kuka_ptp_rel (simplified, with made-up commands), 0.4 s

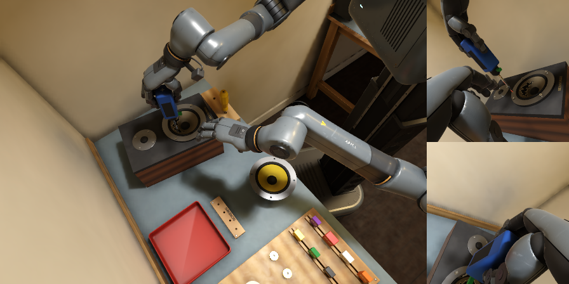R joints 42 13 -35 91 9 -90 47, 649 -34 356, 0 -1 -100, 100 -3 0, 36, tips 17 21 123, 26 73 125, 6 73 125, -14 65 121. L joints -1 29 -29 124 23 -50 5, 518 78 276, 27 -22 -94, -76 55 -35, 96, tips 17 13 122, 29 -106 123, 6 -107 125, -18 -107 121. Torso joints 860. Base. Camera 558 442 928, -2 -48 -87, -98 19 -9

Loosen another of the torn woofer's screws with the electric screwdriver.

R: PTP_REL {A1 1.67, A2 -0.41, A3 -0.01, A4 -3.32, A5 0.69, A6 1.66, A7 -0.13}
R: GRIP(20.8)
L: PTP_REL {A1 0.25, A2 -0.08, A3 -0.04, A4 -0.47, A5 0.14, A6 0.14, A7 -0.07}
SET_torso({t1 0.8})
